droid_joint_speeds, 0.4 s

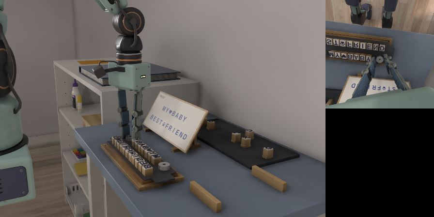R joints -59 18 -48 132 22 38 153, 360 92 44, 0 0 -100, -38 93 0, 29. Torso joints 270. Base. Camera 59 -674 333, 44 86 -26, 89 -46 0

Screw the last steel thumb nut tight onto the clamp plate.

[0.22, -0.13, 0.26, -0.04, -0.26, 0.05, -1.06, 0.79, 0.000, 0.000, 0.000, 0.000]
